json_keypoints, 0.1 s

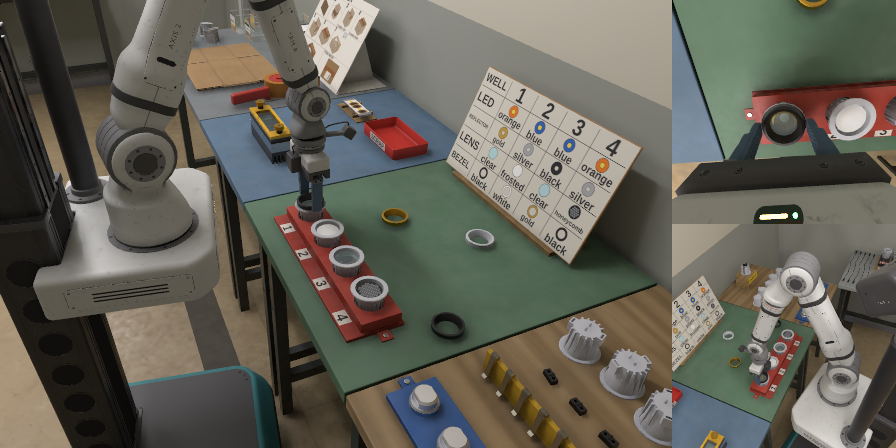R 377 104 76, 0 0 -100, 19 -98 0, 64. Base. Camera 208 -900 727, 18 80 -58, 98 -22 1
{"arm": {"points": [376.9, 103.8, 196.2, 368.9, 145.2, 76.3, 385.0, 63.0, 76.1]}, "base": [0.0, 0.0, 0.000]}

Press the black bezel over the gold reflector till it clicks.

{"arm": {"points": [377.0, 103.9, 203.0, 368.0, 150.2, 83.1, 386.1, 58.1, 82.9]}}
